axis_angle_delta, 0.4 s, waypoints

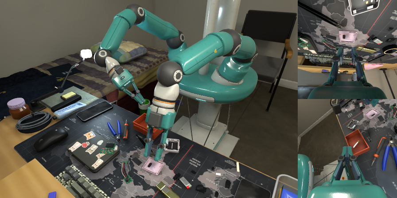R 603 -16 94, 2 83 -55, 88 -28 -39, 0. L 761 157 63, 45 8 -89, -17 99 0, 22. Camera 1074 398 503, -66 -53 -54, -61 79 -2

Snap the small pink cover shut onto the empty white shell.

right position: 0.0 0.0 0.0
left position: -0.2 0.0 -1.5; rotation: 0.16 -0.12 -0.98 2.0; gripper: 6.5
